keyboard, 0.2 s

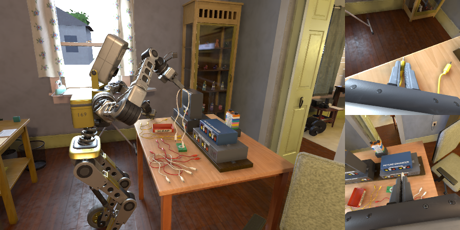R 45 181 1009, 69 67 28, 38 0 -93, 3. L -166 593 1721, 20 72 67, 96 0 -29, 11. Base. Camera 1409, 1 31 95, 100 -2 0

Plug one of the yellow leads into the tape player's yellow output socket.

L> x11
